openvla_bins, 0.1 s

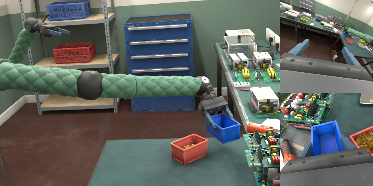R 344 129 1562, 36 77 -53, -93 22 -31, 81. L -444 -349 2215, 95 26 -18, -24 22 -94, 110. Camera 761, -8 -94 -32

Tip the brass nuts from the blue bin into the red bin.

129 136 131 126 130 129 167 128 128 128 128 128 128 255
